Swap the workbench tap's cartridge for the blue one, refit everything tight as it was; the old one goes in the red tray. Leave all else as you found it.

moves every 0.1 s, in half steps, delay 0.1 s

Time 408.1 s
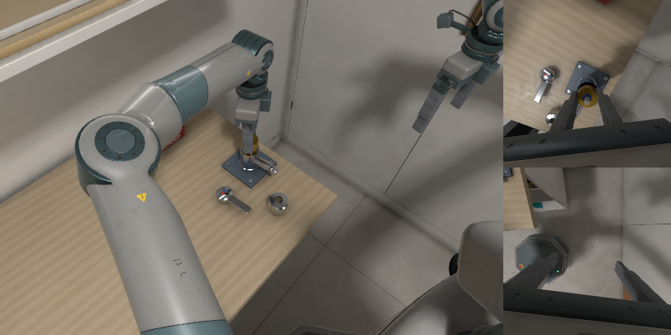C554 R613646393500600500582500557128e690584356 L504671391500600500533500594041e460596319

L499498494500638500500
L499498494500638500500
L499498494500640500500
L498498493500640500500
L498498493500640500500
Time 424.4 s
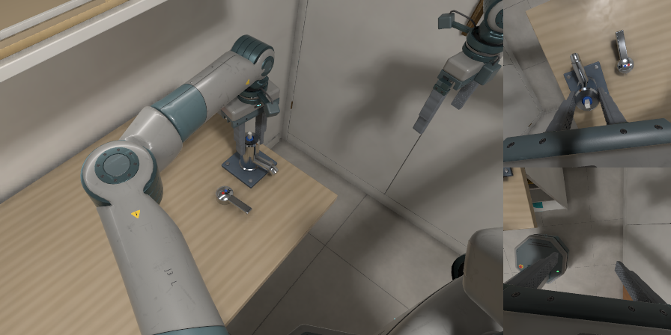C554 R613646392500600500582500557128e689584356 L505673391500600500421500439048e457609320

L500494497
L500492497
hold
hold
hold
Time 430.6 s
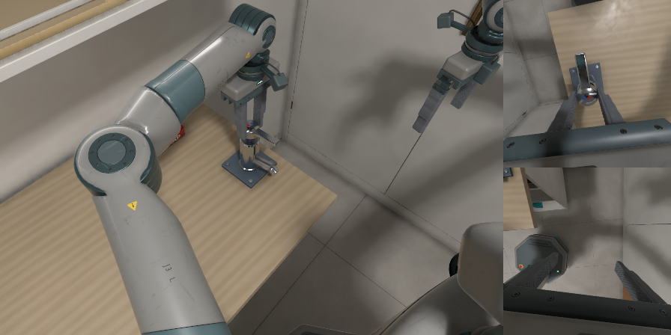C554 R613646392500600500582500557128e690584356 L504659391500600500431500428045e459601320

L500526497
L498528496
L498528496
L498532496
L498540496
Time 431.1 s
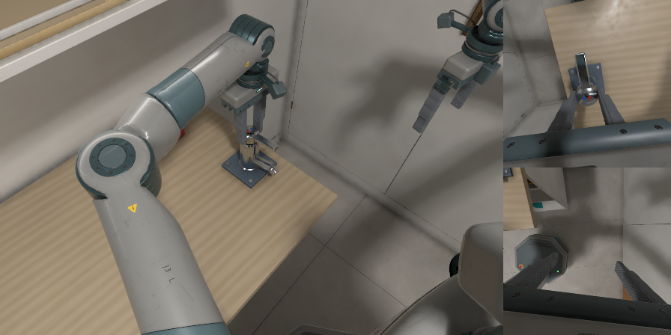C554 R613645392500600500582500557128e690584356 L504663391500600500431500428045e458603320

L498542496
hold
hold
hold
hold
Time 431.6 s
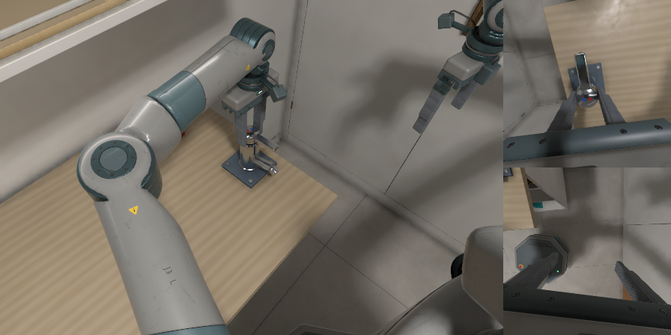C554 R613645392500600500582500557128e689584356 L505664391500600501431501428045e458604320

L498520496
L498512496
L498502496
L498494496
L498492496
hold
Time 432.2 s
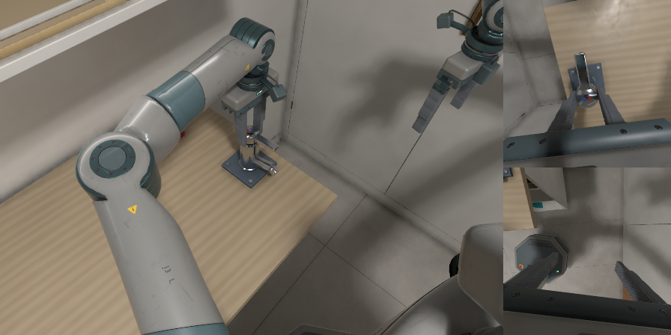C554 R613646393500600500582500557128e690584356 L505664391500600500431500428045e458604320

hold
L498492496500500500515
hold
hold
hold
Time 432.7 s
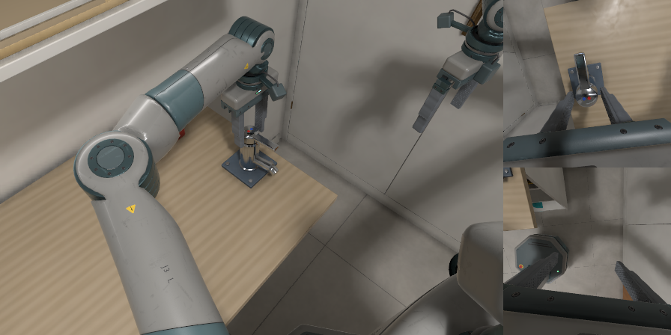C554 R613645392500600500582500557128e690584356 L504663391500600501431501428060e458604319

L501484498
L501458498e513470500
L502430488e513454497
L503416474
L506420445500500500540
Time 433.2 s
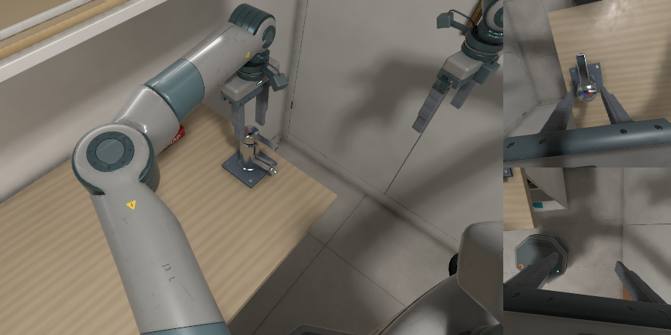C554 R613646392500600500582500557128e690584356 L505654390500600500431500428060e459597318

L511432414
L514450398
L513464402
L510478425
L506490458
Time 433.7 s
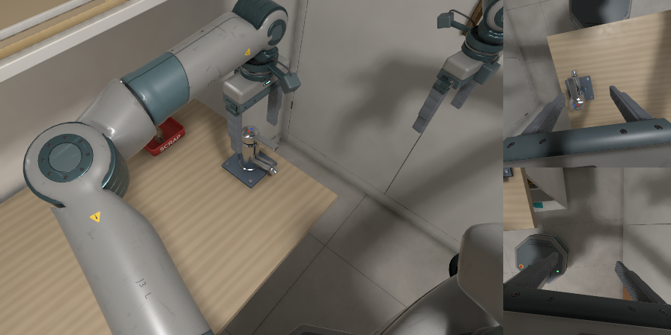C554 R613645392500600500582500557128e690584356 L507643372500600501431501428100e450590310

hold
hold
hold
hold
hold
